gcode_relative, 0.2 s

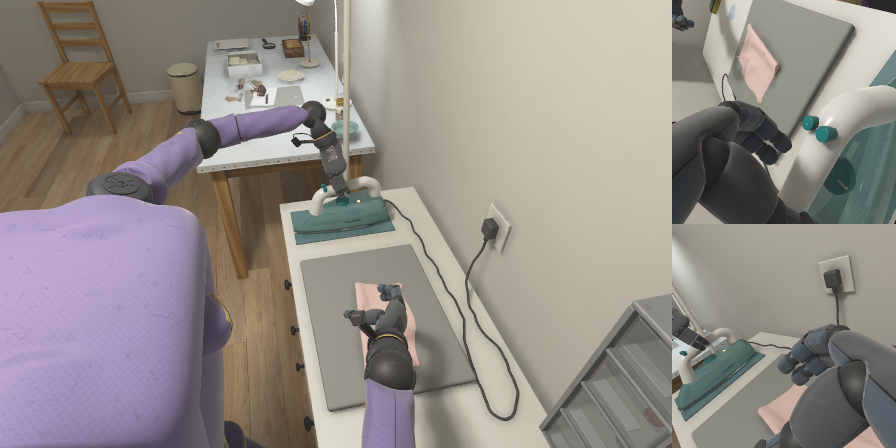R 492 74 1017, -37 78 -50, 90 43 0, 70, tips 17 -3 106, 26 83 107, 7 83 107. L 537 534 975, 42 19 -89, -4 98 19, 60, tips 17 -2 106, 26 -78 106, 7 -78 106. Camera 339 -396 1652, 14 74 -66, 98 -20 -1

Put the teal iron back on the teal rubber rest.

T1 G91 G1 X0.0 Y0.0 Z0.0 A0.0 B0.0 C0.0 S69.9
T2 G91 G1 X-18.7 Y-12.6 Z21.3 A0.0 B0.0 C0.0 S60.9
